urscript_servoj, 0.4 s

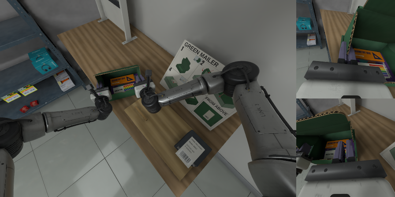R joints 81 31 -110 111 -8 -78 -70, 596 -89 169, 97 6 -22, 6 -100 -4, 8. L joints 83 24 -125 91 -16 -73 -52, 667 127 113, 100 0 -8, 0 -100 0, 2. Torso joints 352. Base. Head -17 62. Camera 221 -19 662, 45 -14 -88, -30 -96 0
servoj([1.4124, 0.5340, -1.9211, 1.9399, -0.1342, -1.3541, -1.2252]) # right
rq_move(233) # right
servoj([1.4468, 0.4162, -2.1780, 1.5904, -0.2784, -1.2754, -0.9136]) # left
rq_move(249) # left
set_torso([0.352])
set_base([0.000, 0.000, 0.0000])
set_head([-0.3010, 1.0796])

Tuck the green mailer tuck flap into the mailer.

servoj([1.5838, 0.5171, -1.8333, 2.0498, 0.1555, -1.2548, -1.3494]) # right
rq_move(254) # right
servoj([1.4469, 0.4140, -2.1771, 1.5893, -0.2743, -1.2821, -0.9173]) # left
rq_move(255) # left
set_torso([0.351])
set_base([0.000, 0.000, -0.0001])
set_head([-0.2999, 1.0793])
